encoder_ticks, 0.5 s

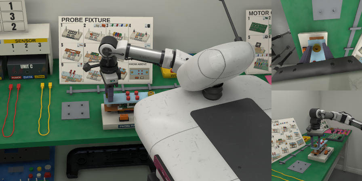R joints 40 104 -80 99 -74 98 -23, 725 100 110, -1 0 -100, 100 -9 -1, 39. Torso joints 501. Camera -642 568 1205, 74 -32 -60, -37 -93 3
2503,3235,1141,3180,1208,3161,1788,39,501

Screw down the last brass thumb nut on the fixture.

2502,3236,1141,3179,1208,3161,1788,36,501
